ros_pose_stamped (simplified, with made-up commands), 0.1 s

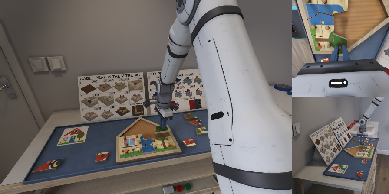R 561 -16 83, 0 -1 -100, 99 11 0, 12. Camera 22 165 548, 87 -15 -47, -17 -98 -1
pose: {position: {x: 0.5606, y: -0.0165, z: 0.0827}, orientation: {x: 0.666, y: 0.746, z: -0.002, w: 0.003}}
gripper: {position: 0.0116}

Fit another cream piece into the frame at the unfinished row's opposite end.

pose: {position: {x: 0.5610, y: -0.0173, z: 0.0764}, orientation: {x: 0.666, y: 0.746, z: -0.003, w: 0.004}}
gripper: {position: 0.0000}
